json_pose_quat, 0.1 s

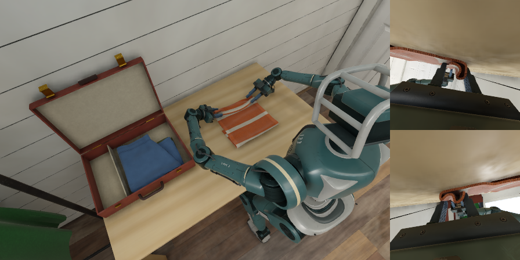R 575 -124 24, 0 86 -51, -100 0 0, 37. L 593 100 22, 0 -87 -50, 100 0 0, 40. Base. Camera -37 514 1006, 51 -20 -84, -49 -87 -9
{"right": {"position": [0.575, -0.124, 0.024], "rotation": [0.351, -0.613, 0.615, 0.350], "gripper": 0.037}, "left": {"position": [0.593, 0.100, 0.022], "rotation": [0.353, 0.612, 0.613, -0.353], "gripper": 0.040}, "base": [0.000, 0.000, 0.000]}

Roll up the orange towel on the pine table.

{"right": {"position": [0.581, -0.125, 0.023], "rotation": [0.351, -0.613, 0.616, 0.350], "gripper": 0.033}, "left": {"position": [0.598, 0.100, 0.022], "gripper": 0.035}}
